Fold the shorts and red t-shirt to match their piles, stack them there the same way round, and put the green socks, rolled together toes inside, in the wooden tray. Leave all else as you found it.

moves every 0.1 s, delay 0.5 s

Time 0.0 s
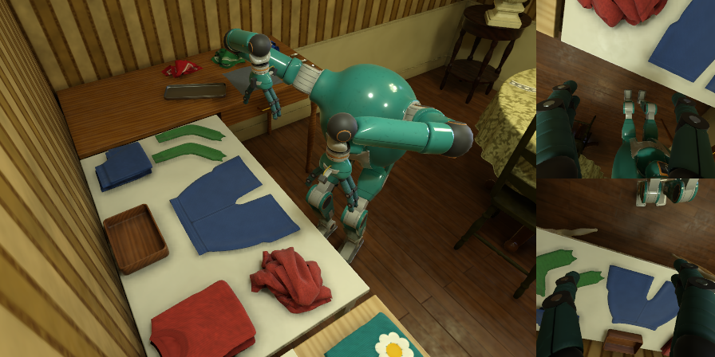C545 R489683526499600499578500438126t500425646i512574647m488574647e464651592 L540689421500600499422500562126t500575645i512426647m488426647e614644425

hold
B501498500
B504494500
B509489500
B513483500
B516477500
B520473500
B522469500
B524466500
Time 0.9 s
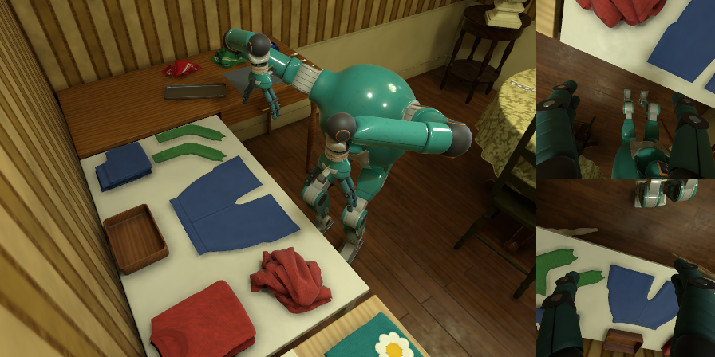C545 R487683526499600499578500438126t500425646i512574647m488574647e461651592 L537688421500600499422500562126t500575645i512426647m488426647e611644426

B526465500
B527465500
B526465500
B525465500
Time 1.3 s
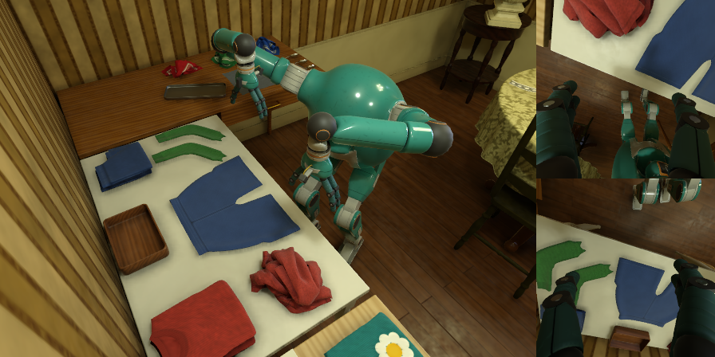C545 R473683527499600499578500438126t500425646i512574647m488574647e448651592 L523688422500600499422500562126t500575645i512426647m488426647e597644426

B523468500
B521471501
B519475501
B515479500
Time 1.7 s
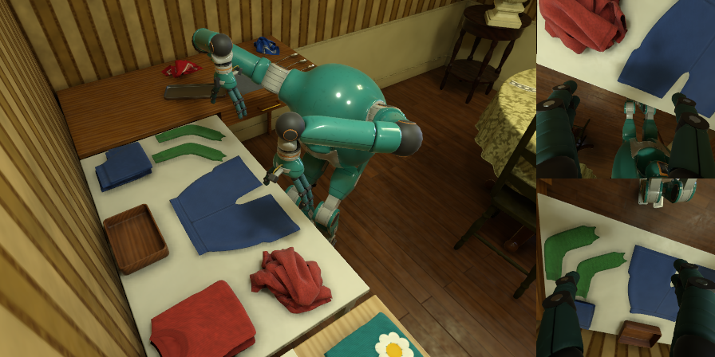C545 R453683527499600499578500438126t500425646i512574647m488574647e428651593 L504689422500600499422500562126t500575645i512426647m488426647e578644427

B511484499
B507490500
hold
hold
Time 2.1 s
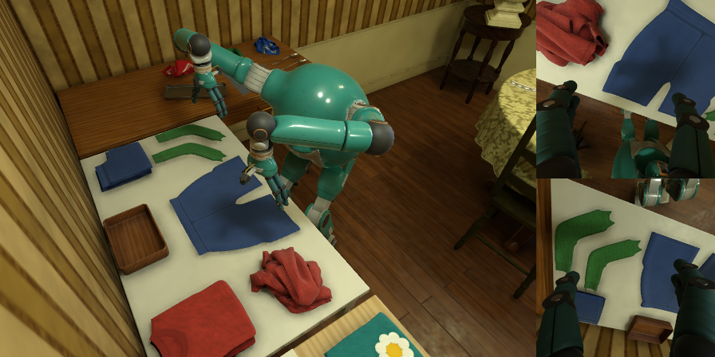C545 R437683528499600499578500438126t500425646i512574647m488574647e412651594 L488689423500600499422501562126t500575645i512426647m488426647e562644428

hold
hold
hold
hold
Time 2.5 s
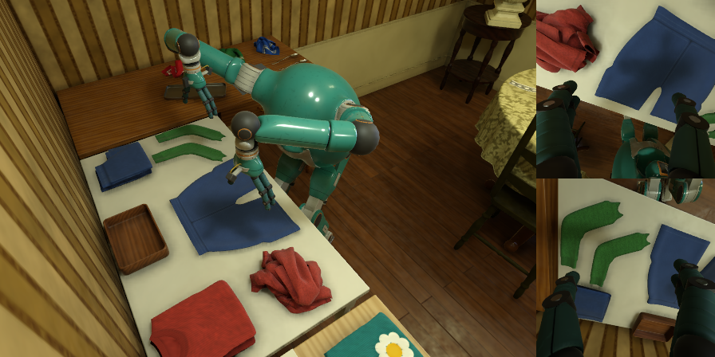C545 R431683528499600499578500438126t500425646i512574647m488574647e406651594 L482689423500600499422501562126t500575645i512426647m488426647e556644428

hold
R501502490t500503500i500497500m500497500 L503502501500501500500t500497500i500503500m500503500
R502505480499501501500t500512500i500489500m500489500 L505504501t500488500i500512500m500512500
R503507470499502501500i500488500m500488500 L507505501500502500500t500488500i500512500m500512500
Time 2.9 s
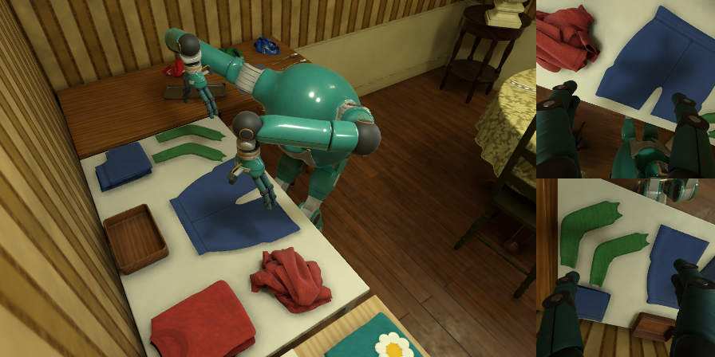C545 R432683528499600499578500438126t500425646i512574647m488574647e407651594 L482689423500600499422500562126t500575645i512426647m488426647e556644428

R504508464499503501500t500510499i500489499m500489499 L509506502500503500500t500490500i500511500m500511500
R504509462499502502500t500507499i500490499m500490499 L510507502500503500500t500493500i500511500m500511500
R504509462498502502500t500506500i500489500m500489500 L510507502500503500500t500494500i500511500m500511500
R504509461498502501500t500506500i500488500m500488500 L510507502501503500500t500494500i500511500m500511500
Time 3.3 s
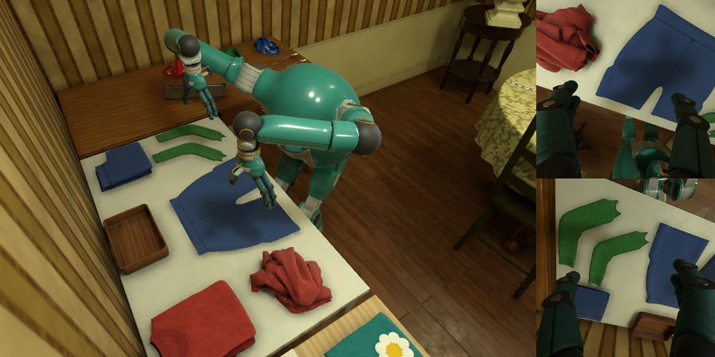C545 R432684524499600499578500437123t500429646i512569647m488569647e406650590 L484689423500600499422500563123t500571646i512431647m488431647e558644428

R504509462498503501500t500506500i500487500m500487500e503494467 L510506502501502500500t500494500i500511500m500511500
R504509462498503502500t500508500i500488500m500488500e505493467 L510506503500502500500t500493500i500511500m500511500
R505508462498502502500t500508500i500488500m500488500 L510507503500503500500t500492500i500511500m500511500
R505509462498502502500t500509500i500488500m500488500 L510507502500503500500t500491500i500512500m500512500
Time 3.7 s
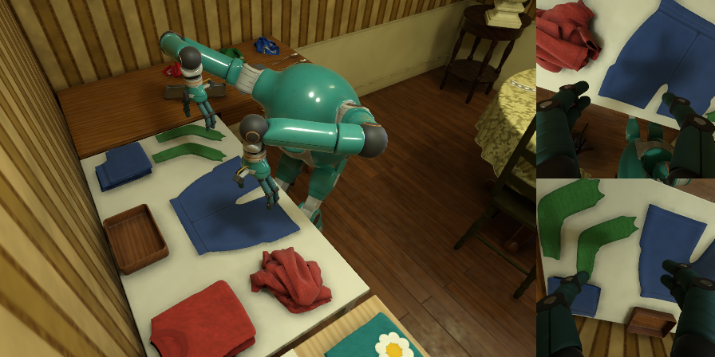C545 R434688508496600498576501434096t500441645i512555646m488555646e405647575 L488692424500600499425501566096t500559646i512446647m488446647e562645426

R504510462498503502500t500509500i500488500m500488500 L510507502500503500500t500491500i500512500m500512500
R504509462498503501500t500509500i500495500m500495500 L509507502500503500500t500491500i500510500m500510500
R504509462498503501500t500509500i500495500m500495500 L509507502500503500500t500491500i500505500m500505500
R504510462498502502500t500512500e513500468 L509507502500504500500t500489500i500504500m500504500
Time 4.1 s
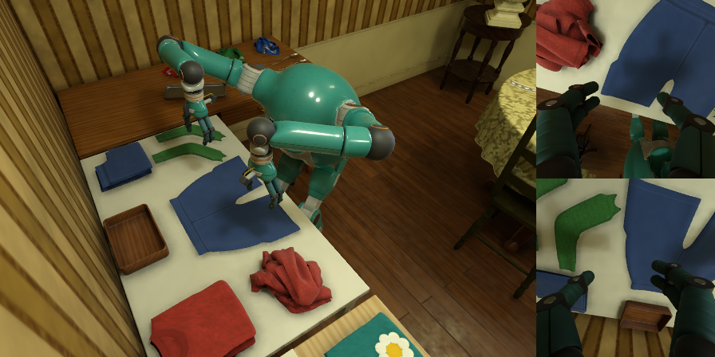C545 R435692491494600496573501432074t500449646i512540647m488540647e407644560 L492695425500600499428500569076t500551646i512458647m488458647e567646425

R504510462498502502500t500501500i500499500m500499500 L510508502501504500500i500501500m500501500
R504509462498503502500t500508499i500492499m500492499 L510508502501504500500t500493498i500508498m500508498
R504510462498503502500t500504500i500499500m500499500 L510508502500503500500t500496499i500501499m500501499
R504511462498503503500t500505500 L510509502500503500500t500493499i500504499m500504499
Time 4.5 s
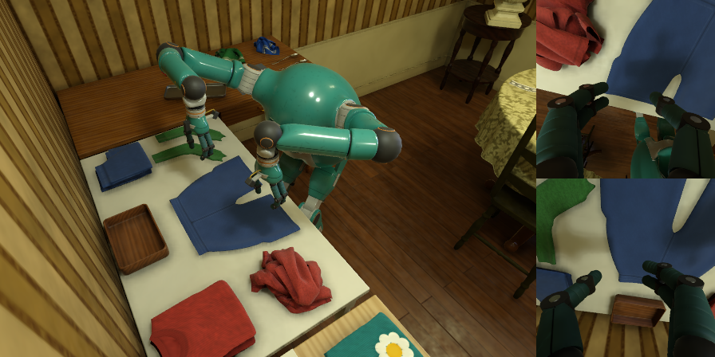C545 R437696474492599494570501428054t500460646i512531647m488531647e410645545 L496698426500600499431500572053t500540646i512470647m488470647e571648425

R504511462498503503500t500505499i500498499m500498499 L510509502500504500500t500498501i500497501m500497501
R504511462497504502500t500502500i500501500m500501500 L510509502500505500500
R504512463497504502500e521508472 L509510503500505500500
R503514463497505503500e524508472 L509512502500505500500t500501500i500499500m500499500
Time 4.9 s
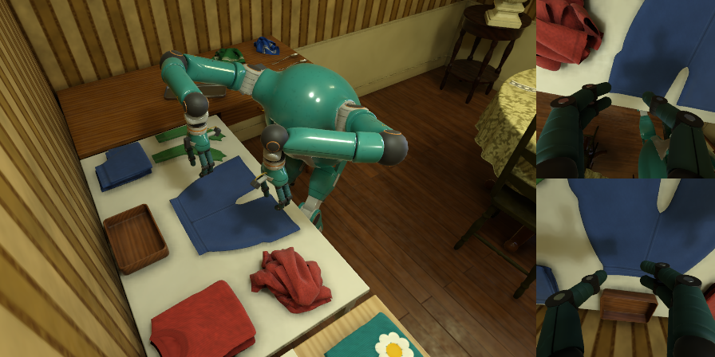C545 R439700457489599493567502426040t500468645i512526646m488526646e417647531 L500702427500600500435500576039t500531645i512475646m488475646e576650424

R504515464497505504500 L509513502500506500500
R504519465497505504500 L509517502501506500500
R503522467497504503500 L508520502501504500500
R502525470497503501500 L508523502500502500500e507505500
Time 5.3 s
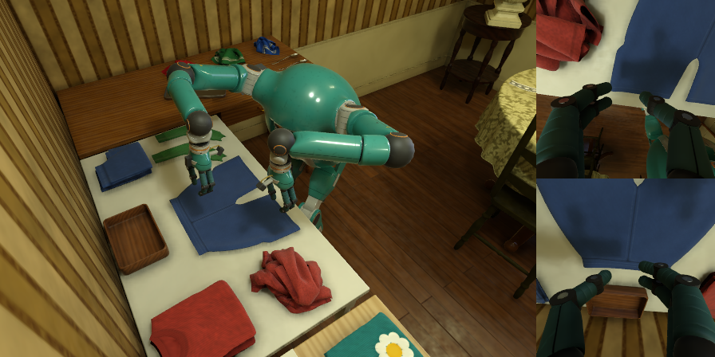C545 R440705441485598491562502422038t500471645i512527646m488527646e425651517 L505706428500600500441500581039t500529646i512472647m488472647e580652424

R503527472498502500500 L508525501
R502529474499502500500 L506528502
R502529476499502500500 L506531501
R501526483499502500500 L504527501
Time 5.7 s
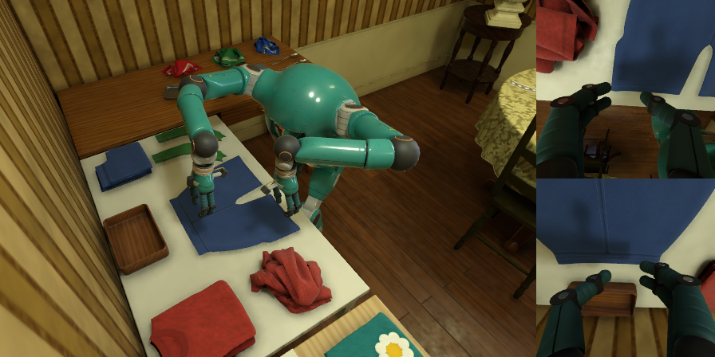C545 R441713426480597489556502417039t500471645i512527646m488527646e437657505 L508713429500600500447499585040t500529646i512472647m488472647e584655423

R501519492499502500500 L502520501
R500510497 L500511500
L500504500
hold
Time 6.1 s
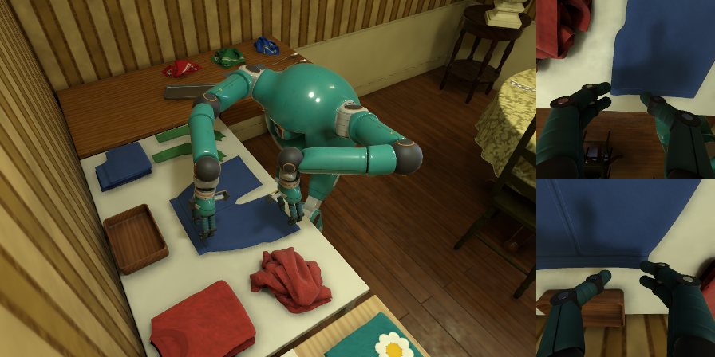C545 R442725414480597488553501415039t500471645i512527646m488527646e449669496 L511725429500600500448500585040t500529646i512472647m488472647e586658423

hold
R499505501 L500506500
R500511501 L499512500
R500514501 L499515501
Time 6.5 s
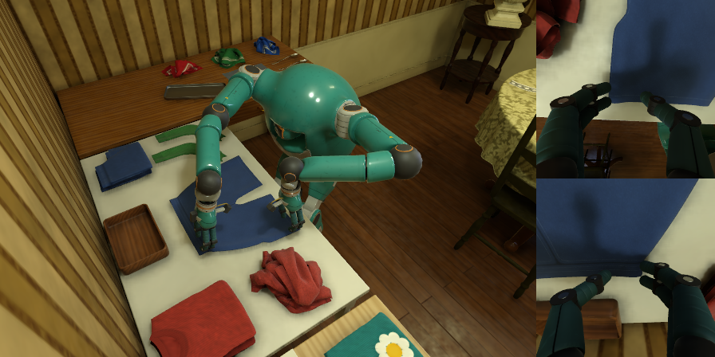C545 R443731412480597488552500415039t500471645i512527646m488527646e452674494 L512731430500600500448500585040t500529646i512472647m488472647e586660422

R500512500 L499513501
R500507500 L500508501
hold
Ri500501501
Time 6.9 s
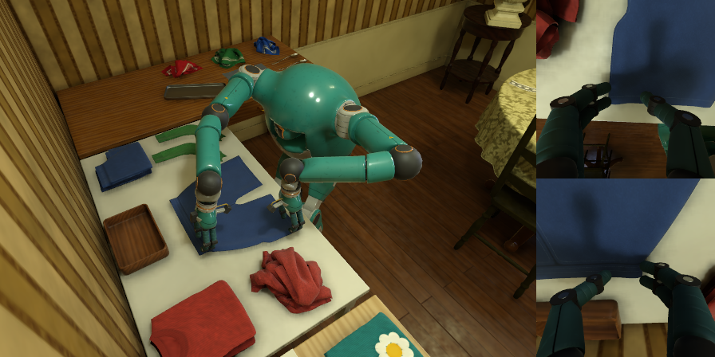C545 R443733412480597487552500415039t500471645i512527646m488527646e451675494 L512733430500600500448500585040t500529646i512472647m488472647e586661422

Ri500502501
Rt500499500
L500503500e498496501
L500505500e498499500
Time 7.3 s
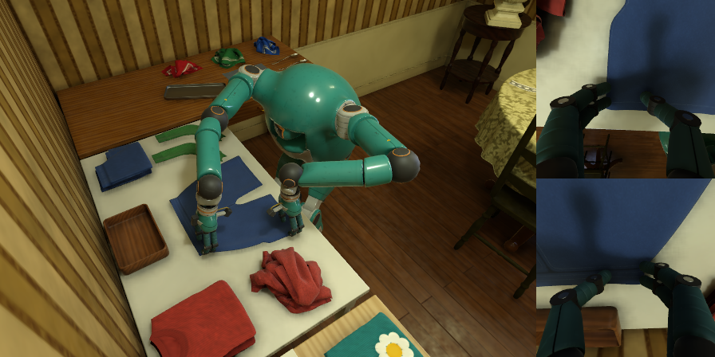C545 R443736412480597487552500414039t500471645i512527646m488527646e451676494 L512737430500600500448500585040t500529646i512472647m488472647e585662421

L500504500e499502499
R500504500i500502501 Le498500500
hold
Ri500503501
Rt500504500i500498501m500496500 Lt500496500i500504501m500504501
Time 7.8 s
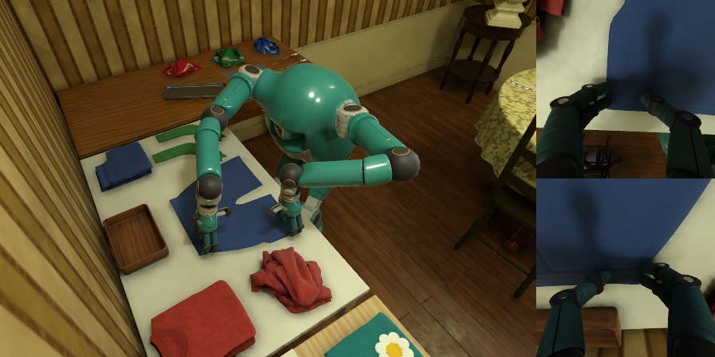C545 R443736412480597487552499414039t500471645i512527646m488527646e451676494 L512737430499600500448500585040t500529646i512472646m488472646e585662421

R499503501i500496501 Lt500495500i500504500
Rt500505500m500495500 L499504501t500495500i500505500m500505500
R499504502t500505500i500495500m500496500 L499504502t500495500i500505500m500505500
R498504502i500495500m500496500 Lt500495500i500505500m500505500
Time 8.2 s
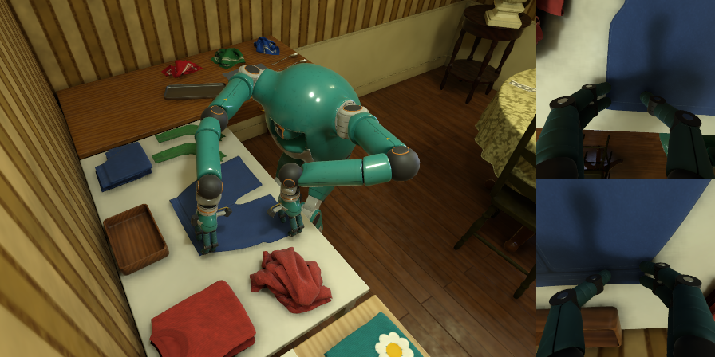C545 R443736412480597487552499414039t500471645i512527646m488527646e451676494 L512737430500600500448500585040t500529646i512472646m488472646e584661421

R498504502t500504500i500495500m500496500 L499503501t500495500i500505500m500505500
R498503502t500504500m500496500 L499503502t500494500i500505500m500505500
R498503503t500504500i500496500m500496500e498496501 Lt500494499i500505500m500504500
R498503503t500504500i500496500m500496500 L500503501t500494499i500504500m500504500
R498503503t500504500i500496500m500495500 L500503501500500499500t500494499i500504500m500504500
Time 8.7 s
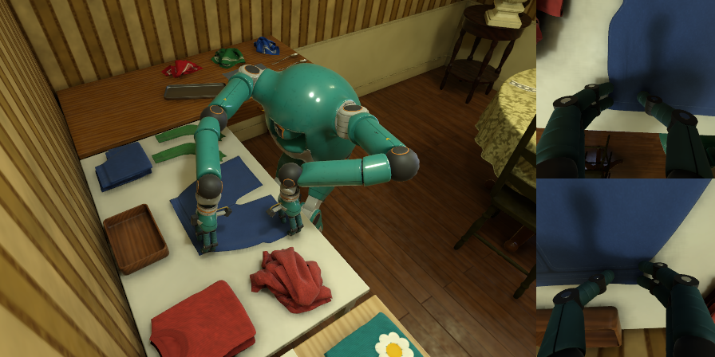C545 R442735413480597487552499415030t500477645i512525646m488522646e449675495 L511737430499600500448500585030t500524646i512477646m488476646e584661421

Rt500504500i500496500m500495500 L500503502t500495500i500504500m500504500
R498503502t500505500i500496500m500495500 L500503502t500496500i500504500m500504500
R498503502t500505500m500495500 L500502501t500496500i500504500m500504500
R498503502t500505500i500496501m500495500 L500502501t500495500i500504500
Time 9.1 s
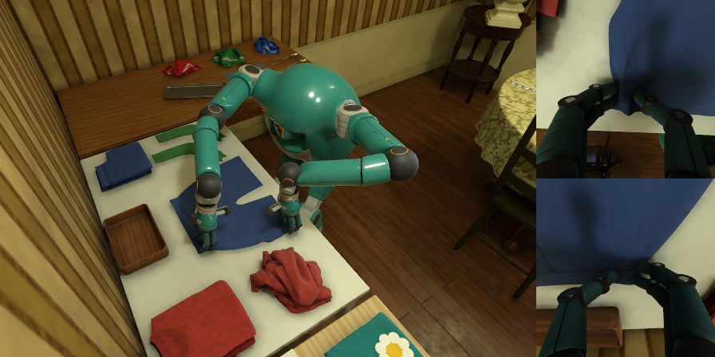C545 R442735413480597487552499415022t500481645i512522646m488518646e448674496 L511737431499600500448500585020t500519646i512482646m488482646e583661421

R498503502t500505500m500495500 L500502502t500495500i500504500m500504500
R498503502t500505500i500496501m500494500 L500502502t500494499i500504500m500504500
R498503502t500506499i500495500m500494499 L500503501t500494499i500505500m500504500
Rt500506499i500495500m500493499 Lt500499499i500505500m500505500
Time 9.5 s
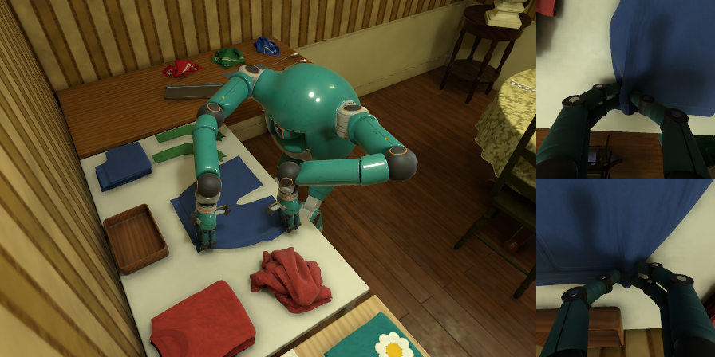C545 R442735414480597487552499415013t500486645i512518646m488513647e447674496 L510737432500600499448500585011t500514646i512486646m488486646e583661421

Rt500507499i500495500m500493499 Li500505500m500505500
Rt500501499i500495500m500497499 Li500505500m500505500
Rt500513494i500491497m500488495 Li500506500m500506500
Rt500524486i500482492m500479489 Li500506500m500506500
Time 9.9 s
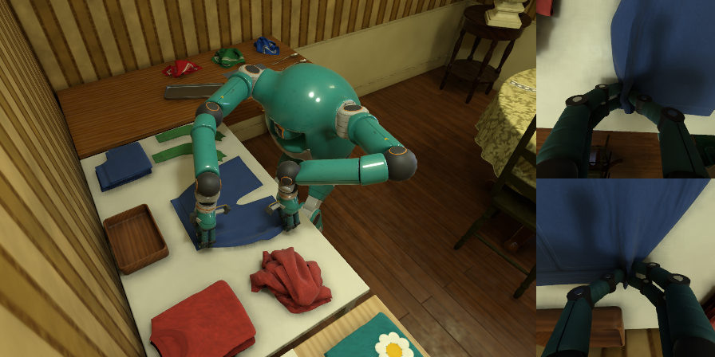C545 R441735415480597487552499415005t500490646i512516647m488509648e446673497 L510737432500600500448500585005t500511646i512489647m488489647e582661421

Rt500532480i500476488m500473485 Lt500498499i500503499m500507499
Lt500492497i500506497m500506497
Ri500478489 Lt500480491i500514493m500514493
L500503501t500470483i500522488m500521488
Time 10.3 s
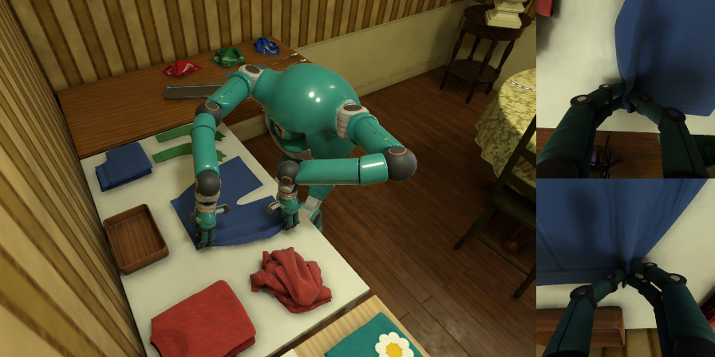C545 R441735415480597487552499415002t500491646i512513647m488508648e446673497 L510737432500600499448500585003t500513646i512493647m488493647e582661421

Lt500468481i500523487m500523487
hold
Lt500470482m500523487
hold
R498502501 L501500500
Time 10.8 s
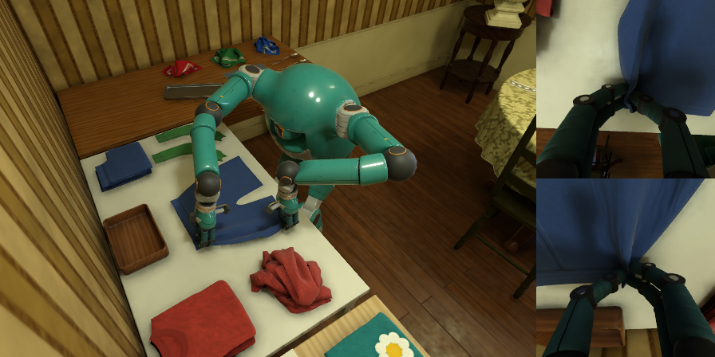C545 R441735415480597487552499415000t500492646i512511646m488508648e446673497 L510737432500600500448500585000t500513646i512496646m488495647e582661421

R498498501 L499493503
R497493502 L497485506
R496489505 L494478510
R495486507 L491475514
R495486508499500500500 L490474517499500499500
R494486509497500499500 L490474517498500498500
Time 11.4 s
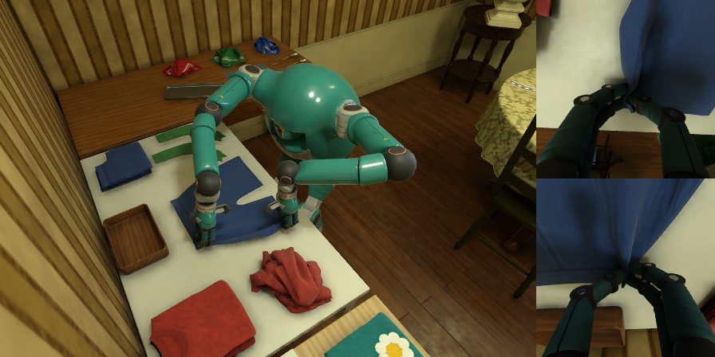C545 R441735415480597487552500415000t500492646i512511646m488508648e446673497 L510736433500600500448500585000t500511645i512496646m488496646e582661421

R494487510496500497500 L489475518497500498500
R493488511495499496500 L488477519497500498500
R494489511495499496500 L487478520496500497500
R493489512495499497500 L487479521496500497500e473482507
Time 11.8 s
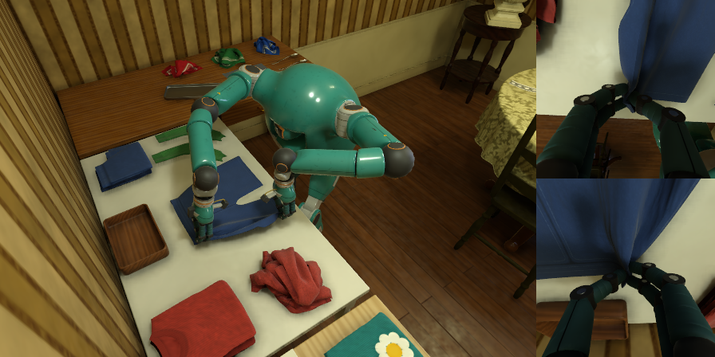C545 R439730418479597487552499415000t500492646i512511646m488508648e441669499 L506726439500600499448501585000t500511645i512496646m488496646e578657422

R493490512495499497500 L486481522496500497500e473481509
R492491513495500496500 L486483523496500497500
R491493514494499496500e478493524 L485486524495500497500
R491494514493499495500 L483488525494500497500
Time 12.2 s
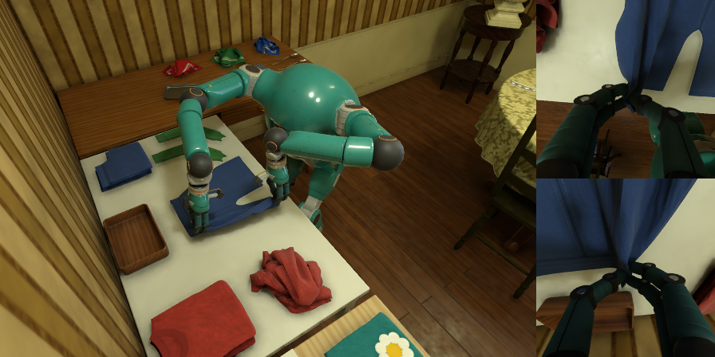C545 R437724422484597480553491415000t500492646i512511646m488508648e431664507 L501716447504600494448507585000t500511645i512496646m488496646e569651423

R491495515493499495500 L484491527494500496500
R491496515493499495500 L483492527494500496500
R491497515494499496500 L483493527494500496500
R491498514494499496500 L484495526495500497500e467488523
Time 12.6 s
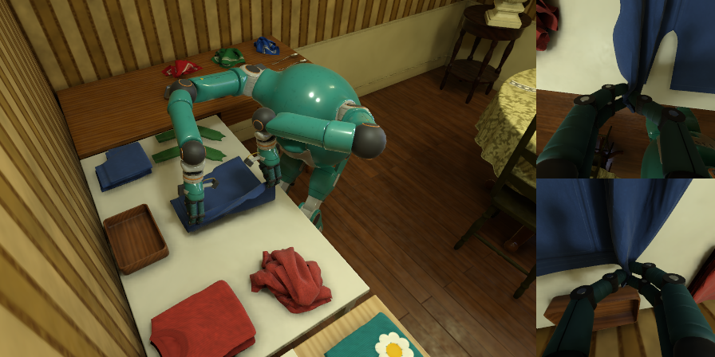C545 R433720427489595471553481417000t500492646i512511646m488508648e421660517 L495708456508599487448515584000t500511645i512496646m488496646e556644428

R493499511495499497500 L487497521496500498500
R496500508497500498500 L491499514497500498500
hold
R499500501500500499500
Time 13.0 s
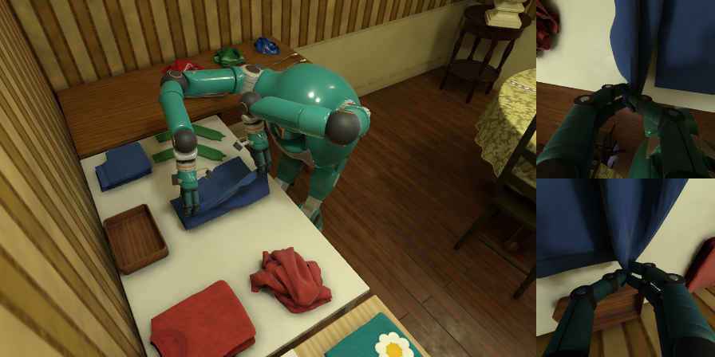C545 R430718434495592461553469421000t500493646i512511646m488508648e412660528 L488704468514597478449526582000t500511645i512496646m488496646e540639436

R500500500
hold
L500500501
hold
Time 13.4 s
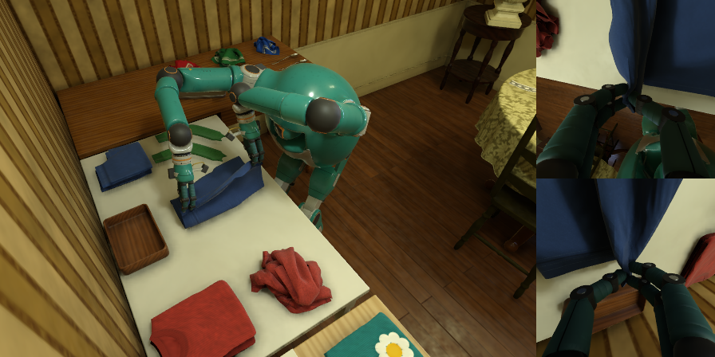C545 R428718437499590456552463423000t500493646i512511646m488508648e408661534 L484704475516595473450531581000t500511645i512496646m488496646e532636442

L500500500
hold
hold
hold
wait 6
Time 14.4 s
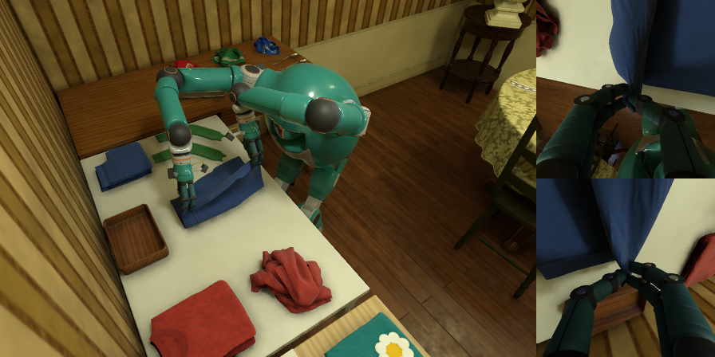C545 R428718437499590456552463423000t500493646i512511646m488508648e408661535 L484704474516595474450531581000t500511645i512496646m488496646e532636442

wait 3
R498501503498500499500 L496503507498500499500
R496502506497499498500 L492506514496500498500
R493503509496499496500 L487510521495501497500
R493504511495499495500 L485513524494501496500
R492505512494499495500 L484514525492500495500
R492505512494499495500 L485515525492500495500
R493506512495499495500 L485517525493500496500e469507536
R493507512495499495500 L486518524493500496500
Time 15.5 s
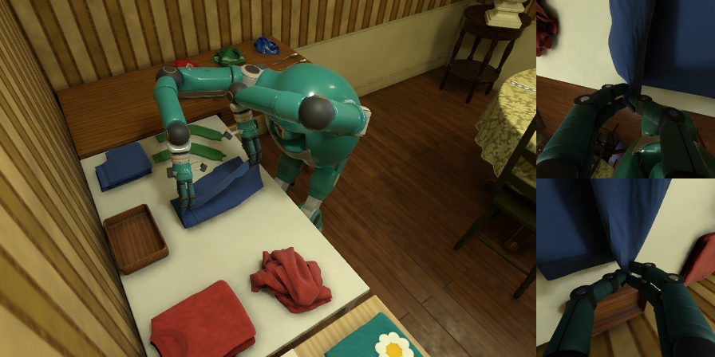C545 R426719439502588453552459425000t500493646i512511646m488508648e406662539 L481706480519593469451536580000t500511645i512496646m488496646e525636447

R492508511495499495500 L487519523494500496500
R492510511495499495500e494506521 L487521522494500497500
R493510511495499495500 L487522521494500497500
R493510512495499495500 L488523520495500497500
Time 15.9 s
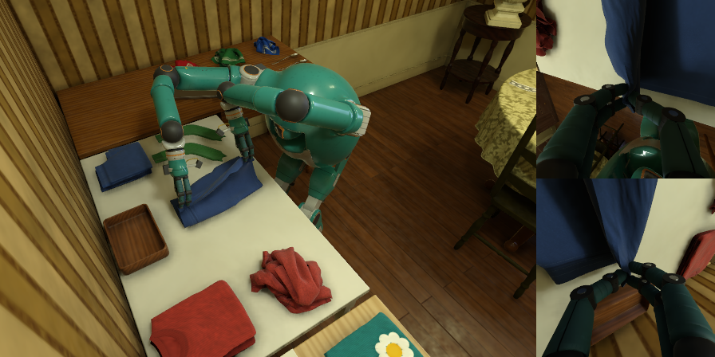C545 R423721444509584446549449429000t500493645i512511646m488508648e401666549 L475713490525588459455548575000t500511645i512496646m488496646e510639462

R492513512495499495500 L489524519495500497500
R492513511495499495500 L489523518496500498500
R494512509496499495500 L491519515497501498500
R496509506497499495500 L495514510498501499500
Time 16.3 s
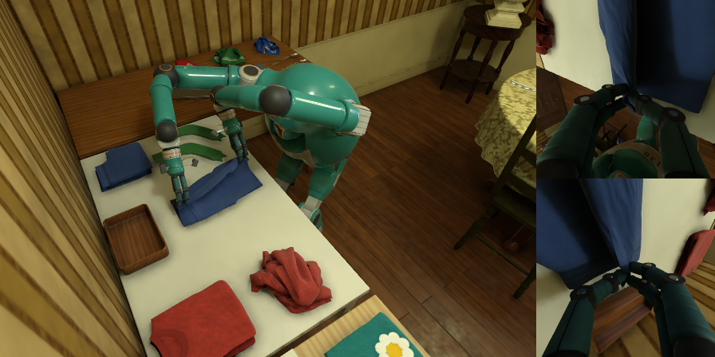C545 R420725449516578440547440435000t500493645i512511646m488508648e399669557 L469721500530582451457558570000t500511645i512496646m488496646e499646477

R497505503 L498508505499500500500
hold
hold
hold
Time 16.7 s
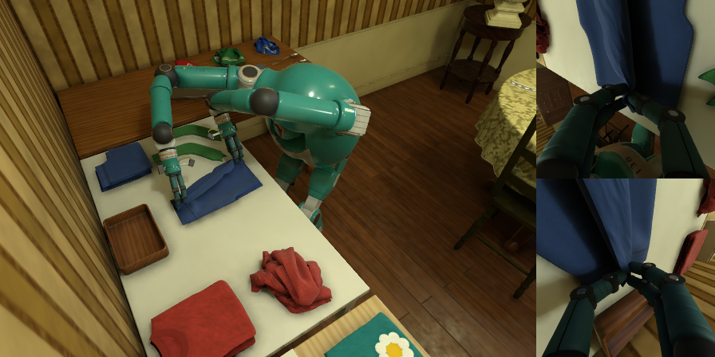C545 R417731454523573435543433440000t500493645i512511646m488508648e397674565 L465731507533577446460564566000t500511645i512496646m488496646e493656488

R500499500t500525484i500482491m500476487 L500499501t500475485i500519489m500518489
Rt500507494i500496497m500494494 L499498501t500492494i500501496m500501496
R499498501t500484500i500513500m500515498 L499498501t500513500i500481500m500481500
R499498501t500475501i500519501m500521499 L500498501t500521501i500474501m500477501
R500498501t500473501i500521501m500524500 L500498501t500524502i500474501m500474501
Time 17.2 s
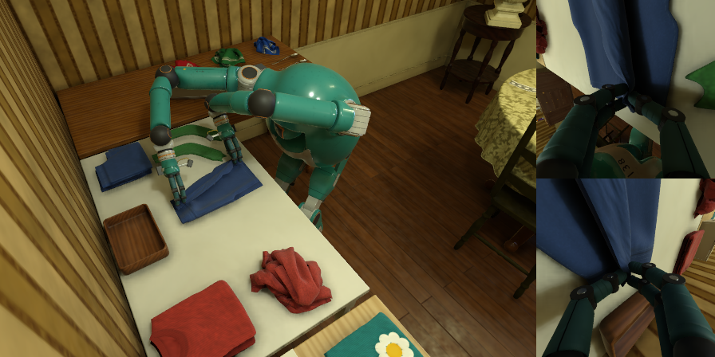C545 R417732455525571434542431441000t500493645i512511646m488508648e397675566 L464733508533577445460564565000t500511645i512496646m488496646e492658490

R500498501t500485500i500512500m500514500 L499497501t500514501i500486500m500485500
R499498501t500496500i500504500m500505500 Lt500504500i500495500m500494500
R499498502 L499498502
R497496504501500501500 L497496505501500501500i500501500
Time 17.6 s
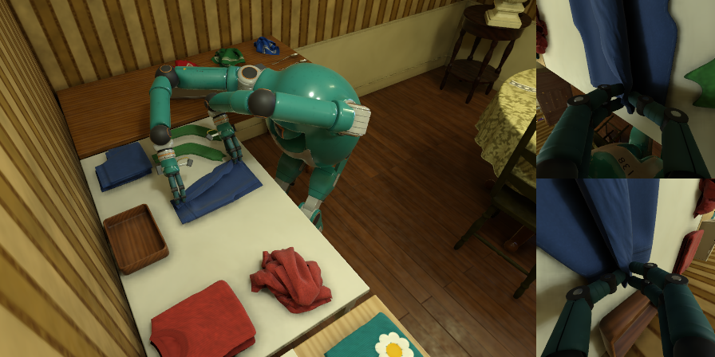C545 R416731455525571434542431441020t500482645i512520646m488518646e397675567 L464732509533577445460564566020t500520644i512482646m488483646e492657491

R496494506502500502500 L495494508503500501500
R494490509504500502500 L494490509504500502500
R493487512505500502500 L495487508504500503500
R493484513508500503500 L497484504507500505500
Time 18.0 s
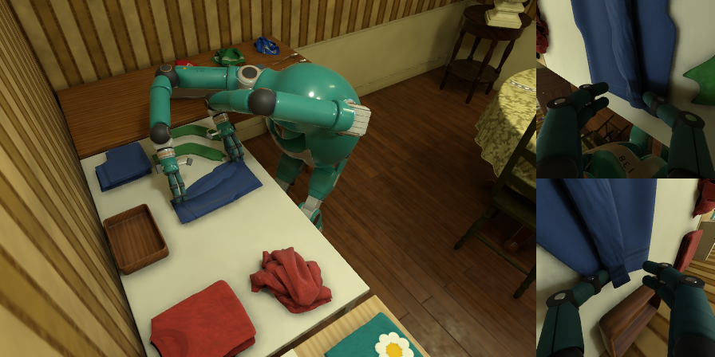C545 R416730455525571434542431441046t500468645i512531646m488531647e397675567 L464731509533577445460564565047t500532645i512469647m488469646e492657491

R495483512511500504500 L499483500509500505500
R497482510512500504500 L500482498509500505500
R497483511511499504500 L500483498508500505500
R498487509508499503500e503487496 L500486499506500504500
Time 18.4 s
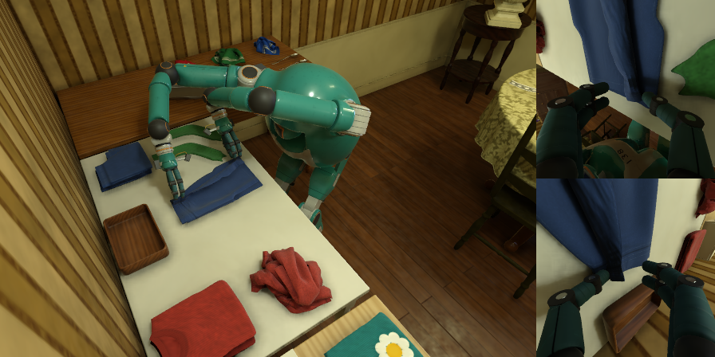C545 R414726459523575438543435437045t500468645i512531646m488531647e397672570 L462727513531580449458559569046t500532645i512469646m488469647e492655492

R499490506505500502500 L499490500505500503500
R500494503503500501500 L499495499
hold
L500500500
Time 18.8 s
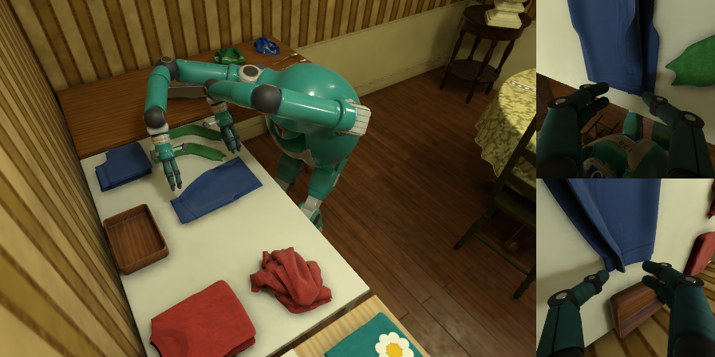C545 R412719465518585451547449428045t500468645i512531646m488531647e398667568 L461720513524588460454547576046t500532645i512469646m488469647e496649483

hold
hold
hold
R500500503500497501500t500496500i500504500m500504500 L502500493501496502500t500504500i500495500m500496500
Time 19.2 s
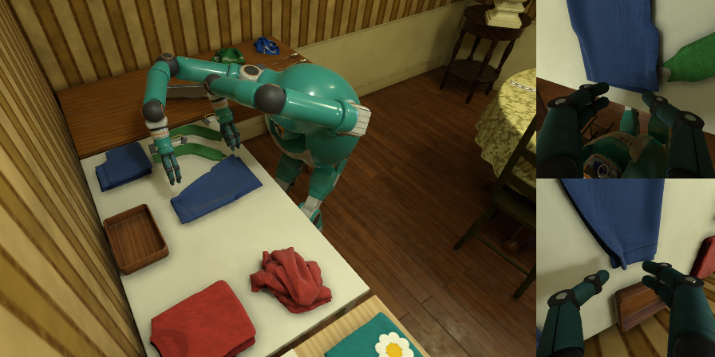C545 R412716467517588456548453426045t500468645i512531646m488531647e399664568 L461717513522591464453542578046t500532645i512469646m488469647e498647480

R500500506501494503500t500495500i500505500m500505500 L504500486502492504500t500505500m500495500
R501500507501491504500i500505500 L506500480503488505500i500495500e512492476
R502500508501490505500 L507500477503486506500
R502500510501489506500 L506500476503485507500
R503500510502488506500 L506500476504484507500
R504500510502488506500 L505500476504484507500
